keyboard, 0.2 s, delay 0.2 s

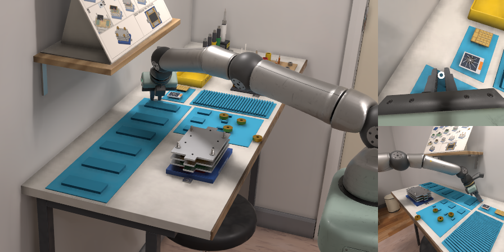R -69 823 1939, -11 80 59, 98 0 19, 14. Camera 839, 2 43 90, 100 -5 0

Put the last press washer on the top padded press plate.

> d31 r20 s21 x2
